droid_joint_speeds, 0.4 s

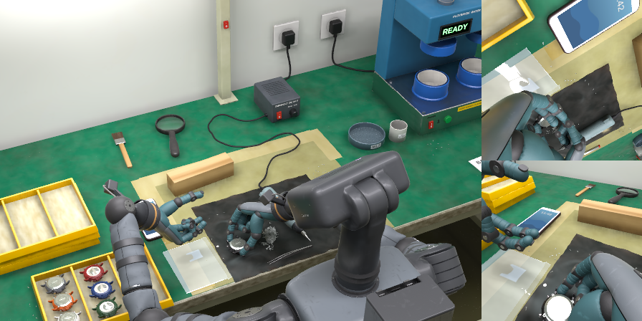R joints 44 23 -42 100 47 -67 50, 498 25 18, -11 55 -83, 98 17 -1, 28, tips 17 14 125, 15 68 125, 7 45 65, -10 42 58, -22 41 53. L joints 51 28 -16 75 85 -96 124, 538 99 116, 16 -99 -1, 0 -1 100, 67, tips 15 -5 124, 24 -88 125, 7 -88 125, -10 -40 66, -21 -39 59. Torso joints 569. Camera -718 567 1337, 71 -32 -63, -42 -91 0

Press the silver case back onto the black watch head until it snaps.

[0.01, 0.00, 0.00, -0.01, 0.01, 0.00, -0.01, 0.87, -0.002, -0.005, 0.001, -0.003, 0.005, 0.000, 0.000, 0.000, 0.000, 0.000, 0.000, 0.000, 0.000, 0.000, 0.000, 0.00, 0.00, 0.00, 0.00, 0.00, 0.00, 0.00, 0.30, 0.000, 0.000, 0.000, 0.000, 0.000, 0.000, 0.000, 0.000, 0.000, 0.000, 0.000, 0.000, 0.000, 0.000, 0.000, 0.000]
